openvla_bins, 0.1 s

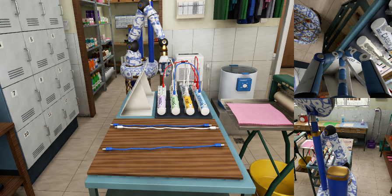R 143 -185 1599, 5 99 8, 5 8 -100, 8, tips 0 -10 144, 12 6 146, -12 4 146. Base. Camera 1345, -4 -93 -37

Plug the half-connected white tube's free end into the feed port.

124 121 109 126 124 125 23 128 128 128 128 128 128 128 128 128 128 128 128
